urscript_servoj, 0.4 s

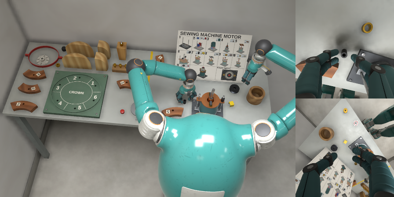R joints 109 78 -70 115 112 -96 -80, 407 -222 306, 0 0 -100, -79 61 0, 37, tips 0 -27 145, 12 26 146, -12 27 146. L joints 96 46 -93 108 -97 70 9, 413 80 41, 0 1 -100, 26 -97 -1, 30, tips 0 24 145, 12 -23 147, -12 -23 147. Torso joints 460. Base. Camera -605 172 1668, 52 7 -85, 11 -99 -1
servoj([1.9013, 1.3669, -1.2240, 2.0008, 1.9485, -1.6775, -1.3894]) # right
rq_move(181) # right
set_thumb([0.000, -0.027, 0.145]) # right
set_index([0.012, 0.026, 0.146]) # right
set_middle([-0.012, 0.027, 0.146]) # right
servoj([1.6751, 0.7973, -1.6236, 1.8849, -1.6866, 1.2177, 0.1504]) # left
rq_move(195) # left
set_thumb([0.000, 0.024, 0.145]) # left
set_index([0.012, -0.023, 0.147]) # left
set_middle([-0.012, -0.023, 0.147]) # left
set_torso([0.460])
set_base([0.000, 0.000, 0.0000])

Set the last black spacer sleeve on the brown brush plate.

set_index([0.012, 0.027, 0.146]) # right
set_middle([-0.012, 0.026, 0.146]) # right
servoj([1.6455, 0.7803, -1.6382, 1.8647, -1.7205, 1.1972, 0.1523]) # left
set_base([0.000, 0.000, -0.0001])
